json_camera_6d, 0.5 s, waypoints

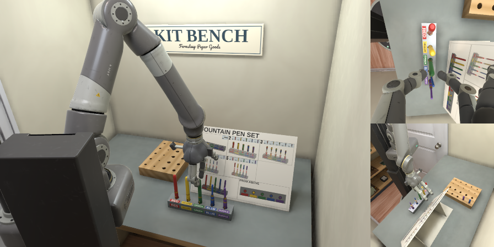R 53 211 1143, 10 86 50, 39 -50 77, 25, tips 0 -25 176, 30 125 157, 0 23 178, -30 124 157. Base. Camera 875, -6 -89 -45
{"arm": {"position": [0.053, 0.211, 1.143], "rotation": [-0.914, -0.116, 0.389, 0.392, -0.500, 0.773], "gripper": 0.025, "thumb": [0.000, -0.025, 0.176], "index": [0.030, 0.125, 0.157], "middle": [0.000, 0.023, 0.178], "ring": [-0.030, 0.124, 0.157]}, "base": [0.000, 0.000, 0.000]}

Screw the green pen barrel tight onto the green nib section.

{"arm": {"position": [0.054, 0.218, 1.147], "rotation": [-0.865, 0.284, -0.414, -0.500, -0.426, 0.754], "gripper": 0.025, "thumb": [0.000, -0.025, 0.176], "index": [0.030, 0.125, 0.157], "middle": [0.000, 0.022, 0.178], "ring": [-0.030, 0.124, 0.157]}, "base": [0.000, 0.000, 0.000]}
